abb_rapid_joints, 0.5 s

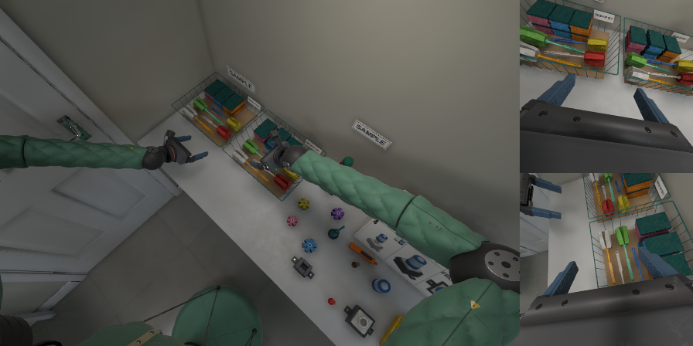R joints 93 31 -117 100 92 -19 174, 801 60 219, 22 67 -71, 95 -31 0, 110. L joints 79 69 -114 115 0 -29 -93, 750 356 150, 77 -28 -57, -34 -94 0, 107. Torso joints 796. Base. Camera 399 -142 1040, 36 20 -91, 43 -90 -3
T_ROB_R: MoveAbsJ [92.9,30.6,-117.2,100.2,91.9,-19.2,174.4], vmax, fine, tool0;
T_ROB_R: g_MoveTo 109.5;
T_ROB_L: MoveAbsJ [79.2,68.7,-114.4,115.3,-0.2,-28.6,-92.7], vmax, fine, tool0;
T_ROB_L: g_MoveTo 106.6;
Set_torso [795.7];
Set_base [0.0,0.0,0.0];

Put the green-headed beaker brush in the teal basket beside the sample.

Stop;
